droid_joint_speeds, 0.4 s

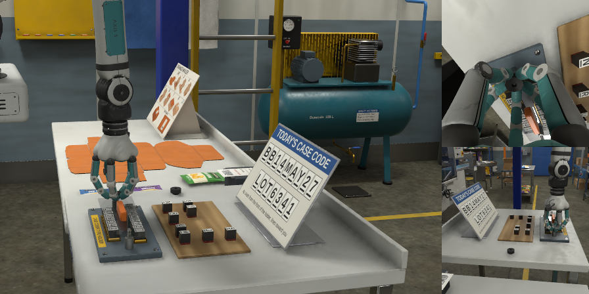R joints -14 40 136 1 3 93, 376 78 53, 1 0 -100, 17 -99 0, 22, tips 0 -20 145, 16 -8 145, 10 15 145, -9 17 146, -20 -6 146. Torso joints 863. Base. Camera 58 -1438 563, 35 90 -25, 93 -35 2

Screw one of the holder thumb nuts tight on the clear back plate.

[0.00, 0.00, 0.00, 0.00, 0.00, 0.00, 0.85, 0.000, -0.028, 0.013, 0.035, -0.043, 0.027, 0.037, 0.023, 0.024, -0.004, 0.059, 0.030, -0.060, 0.012, 0.031, 0.000, 0.000, 0.000, 0.000]
